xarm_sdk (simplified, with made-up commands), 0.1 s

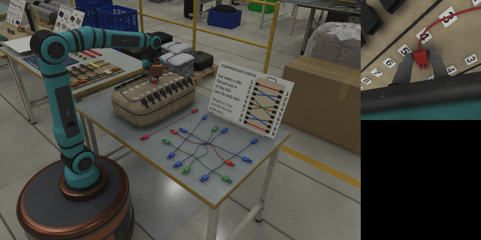R 565 194 166, -1 -5 -100, 100 -5 -1, 34. Camera 107 -1217 884, 34 76 -56, 91 -41 0
arm.set_servo_cartesian([565.1, 194.2, 165.5, -179.6, 3.0, 87.1])
arm.set_gripper_position(262)

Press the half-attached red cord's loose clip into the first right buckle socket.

arm.set_servo_cartesian([564.7, 194.4, 164.8, -179.7, 3.0, 87.1])
